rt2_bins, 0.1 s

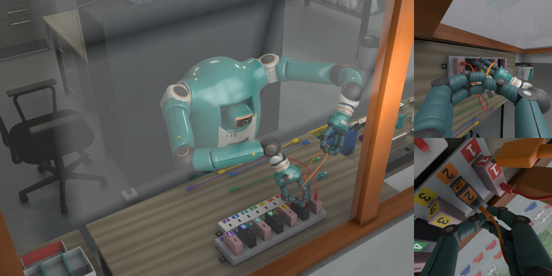R 628 -80 108, 47 25 -85, 47 74 48, 0, tips 0 -1 142, 12 14 147, -12 -3 141. L 608 35 258, 24 -66 -71, -6 -74 67, 0, tips 0 7 130, 12 -4 131, -12 -3 131. Base. Camera 1545 -1000 1233, -71 43 -55, 53 84 -4

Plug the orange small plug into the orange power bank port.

0 129 128 124 130 128 128 255 128 128 128 128 128 128 128 128 128 128 128 128 128 128 128 255 128 128 128 128 128 128 128 128 128 128 128 128
